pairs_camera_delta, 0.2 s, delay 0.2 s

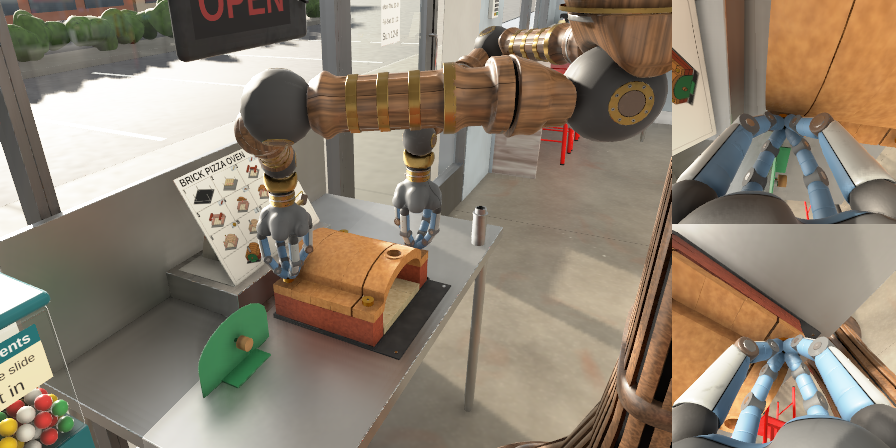R 212 48 1398, 4 90 43, 76 26 -60, 5, tips 0 -13 180, 12 -2 178, 2 12 178, -12 1 178. L -116 113 1290, 4 90 43, 91 -21 35, 6, tips 0 14 180, 12 0 179, -3 -11 179, -12 4 179. Base. Camera 787, -4 -90 -43

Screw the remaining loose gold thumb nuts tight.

R: position x=+0 y=+9 z=+4 rotation rx=+1.8 ry=+41.9 rz=+19.8 grip=-1 thumb thumb_x=+0 thumb_y=+2 thumb_z=-1 index index_x=+0 index_y=+2 index_z=+1 middle middle_x=-3 middle_y=+0 middle_z=+1 ring ring_x=+1 ring_y=-2 ring_z=+1 | L: position x=+0 y=+10 z=+4 rotation rx=+1.6 ry=+39.3 rz=+19.0 grip=-1 thumb thumb_x=+0 thumb_y=-2 thumb_z=-1 index index_x=+0 index_y=+1 index_z=+0 middle middle_x=+4 middle_y=+0 middle_z=+0 ring ring_x=+0 ring_y=-6 ring_z=+0 | base forward=+0 left=+0 turn_left=+0.0
